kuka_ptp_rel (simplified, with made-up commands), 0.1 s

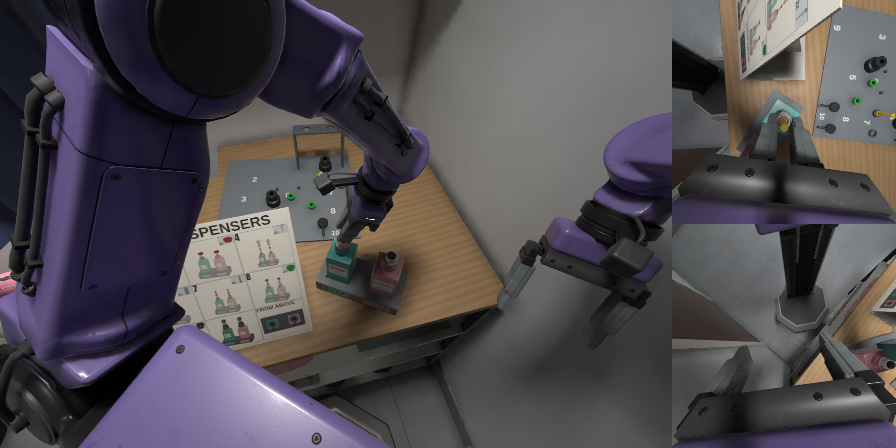R joints 162 -4 14 109 35 -96 41, 362 -146 312, -48 0 -88, 0 100 0, 94. L joints 151 -10 16 109 3 -65 -13, 425 177 208, -17 29 -94, 86 51 0, 21. Torso joints 773. Base. Head 28 54. Camera 115 34 700, 52 27 -81, 46 -89 0

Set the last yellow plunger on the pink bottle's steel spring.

R: PTP_REL {A1 0.09, A2 0.00, A3 0.03, A4 0.09, A5 0.00, A6 0.04, A7 0.00}
L: PTP_REL {A1 1.69, A2 0.56, A3 0.32, A4 0.10, A5 0.80, A6 -1.93, A7 0.19}
